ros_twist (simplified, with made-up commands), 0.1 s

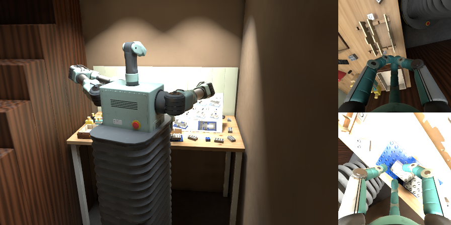R 461 22 57, -13 24 -96, 48 -84 -27, 40, tips 0 -28 146, 25 14 147, -24 14 146. L 341 282 169, 0 0 -100, -85 -53 0, 0, tips 0 7 146, 6 -5 147, -7 -5 146. Base. Camera -1068 -647 810, 87 36 -34, 38 -92 -1

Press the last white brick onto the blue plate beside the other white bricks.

right_twist: {linear: {x: 0.003, y: -0.011, z: -0.003}, angular: {x: -0.10, y: -0.07, z: 0.00}}
right_gripper: {position: 0.034}
right_thumb: {thumb_x: 0.000, thumb_y: 0.057, thumb_z: 0.001}
right_index: {index_x: -0.045, index_y: -0.014, index_z: 0.001}
right_middle: {middle_x: 0.031, middle_y: -0.022, middle_z: 0.001}
left_twist: {linear: {x: 0.000, y: 0.000, z: 0.000}, angular: {x: 0.00, y: 0.00, z: 0.00}}
left_gripper: {position: 0.000}
left_thumb: {thumb_x: 0.000, thumb_y: 0.000, thumb_z: 0.000}
left_index: {index_x: 0.000, index_y: 0.000, index_z: 0.000}
left_middle: {middle_x: 0.000, middle_y: 0.000, middle_z: 0.000}
cmd_vel: {linear: {x: 0.000, y: 0.000}, angular: {z: 0.00}}
